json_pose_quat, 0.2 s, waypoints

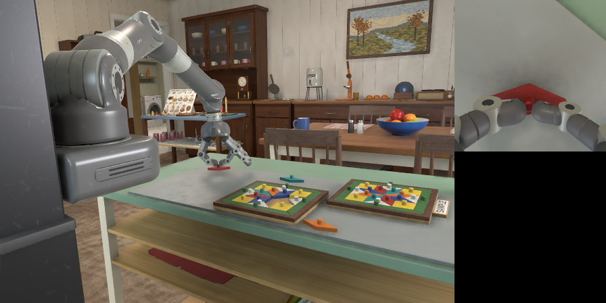R 714 264 44, 4 -5 -100, 59 -81 6, 5, tips 0 -16 158, 30 115 164, 0 12 160, -30 116 165. Base. Camera -268 -619 357, 75 64 -19, 64 -77 -4
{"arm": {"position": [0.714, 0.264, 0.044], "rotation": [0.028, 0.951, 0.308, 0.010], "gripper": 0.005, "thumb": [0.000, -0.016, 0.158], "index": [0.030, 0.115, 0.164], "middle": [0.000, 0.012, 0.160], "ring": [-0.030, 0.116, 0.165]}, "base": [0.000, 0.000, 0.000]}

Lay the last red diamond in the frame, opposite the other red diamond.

{"arm": {"position": [0.714, 0.265, 0.074], "rotation": [0.027, 0.950, 0.311, 0.010], "gripper": 0.000, "thumb": [0.000, -0.011, 0.156], "index": [0.030, 0.103, 0.172], "middle": [0.000, 0.004, 0.156], "ring": [-0.030, 0.105, 0.171]}, "base": [-0.001, 0.000, 0.000]}
